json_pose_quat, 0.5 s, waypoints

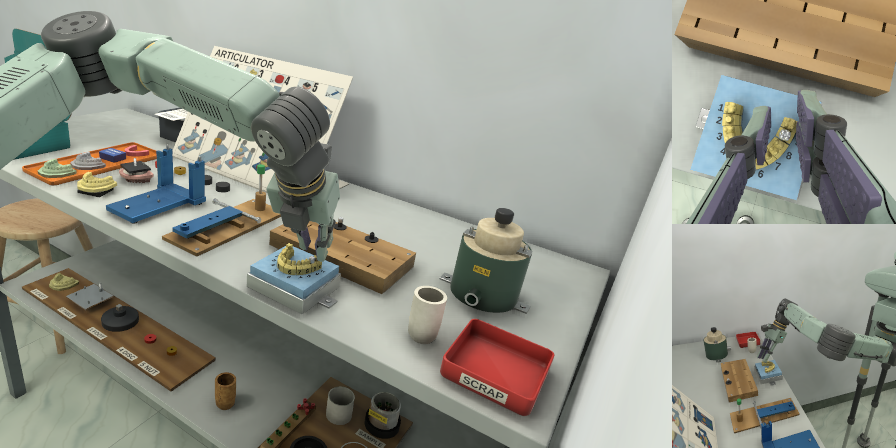R 591 -371 89, 52 -2 -86, -4 -100 0, 20. Base. Camera -88 -561 461, 88 20 -43, 27 -96 10
{"arm": {"position": [0.591, -0.371, 0.089], "rotation": [0.007, 0.963, -0.020, 0.269], "gripper": 0.020}, "base": [0.000, 0.000, 0.000]}

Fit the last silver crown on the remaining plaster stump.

{"arm": {"position": [0.742, -0.369, 0.091], "rotation": [-0.048, 0.943, 0.152, 0.291]}}
